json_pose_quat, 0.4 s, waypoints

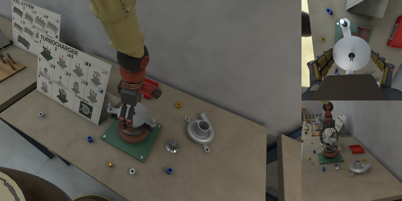R 453 -265 153, 0 0 -100, 97 -23 0, 116. Base. Camera 115 -308 672, 63 -4 -78, 5 -99 9
{"arm": {"position": [0.453, -0.265, 0.153], "rotation": [0.001, 0.783, 0.622, 0.002], "gripper": 0.116}, "base": [0.000, 0.000, 0.000]}

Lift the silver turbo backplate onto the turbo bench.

{"arm": {"position": [0.451, -0.272, 0.240], "rotation": [0.000, 0.784, 0.621, 0.001], "gripper": 0.107}}
